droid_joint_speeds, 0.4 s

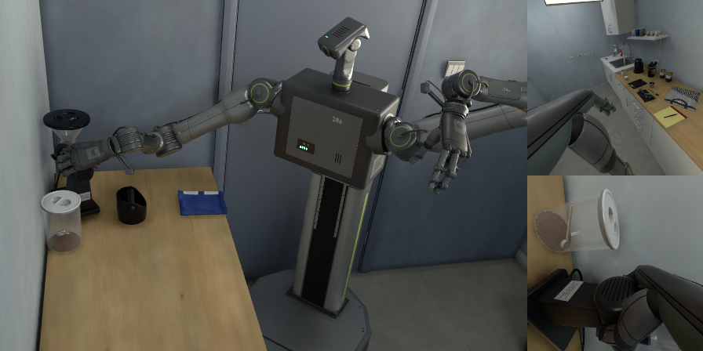R joints 23 49 106 -4 -99 3, 605 -683 166, -18 -71 -68, 94 -33 9, 58, tips 26 18 148, 26 91 149, 6 97 149, -15 97 145, -33 91 130. L joints 40 124 130 102 -75 96, 438 409 526, 29 -27 -92, -75 -65 -4, 114, tips 18 13 147, 28 -124 148, 8 -124 149, -12 -48 79, -26 -46 71. Torso joints 738. Camera 1806 666 1300, -75 -39 -53, -52 85 10

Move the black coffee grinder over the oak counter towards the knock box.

[0.10, 0.00, 0.04, 0.00, -0.11, -0.06, 0.62, 0.002, -0.001, 0.003, 0.000, 0.000, 0.000, 0.000, 0.000, 0.000, 0.000, -0.006, 0.000, 0.000, 0.000, 0.000, -0.02, 0.04, 0.00, 0.01, 0.04, 0.00, 0.00, 0.000, 0.000, 0.000, 0.000, 0.000, 0.000, 0.000, 0.000, 0.000, 0.000, 0.000, 0.000, 0.000, 0.000, 0.000, 0.001]
